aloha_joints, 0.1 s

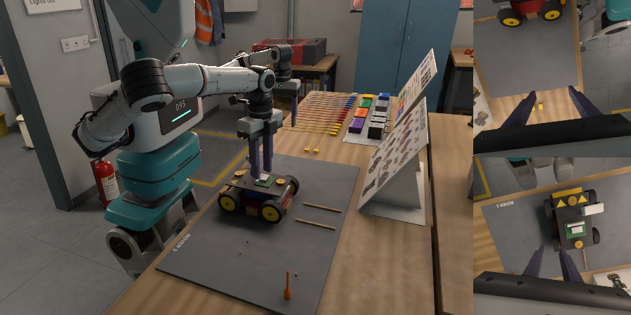R joints 125 15 -111 95 -57 79 91, 421 -32 192, 0 0 -100, 35 94 0, 38. L joints 115 83 -96 121 103 -105 129, 340 379 176, 0 0 -100, -100 1 0, 84. Torso joints 367. Base. Camera 732 -789 658, -41 79 -46, 90 43 -5
[2.004, 1.451, -1.667, 2.106, 1.790, -1.827, 2.244, 0.66, 2.180, 0.266, -1.934, 1.658, -0.994, 1.371, 1.580, 0.29, 0.367, 0.000, 0.000, 0.000]

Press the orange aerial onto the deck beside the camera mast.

[2.003, 1.450, -1.668, 2.107, 1.789, -1.827, 2.245, 0.66, 2.161, 0.360, -2.007, 1.633, -1.028, 1.368, 1.590, 0.29, 0.368, 0.000, 0.000, 0.000]
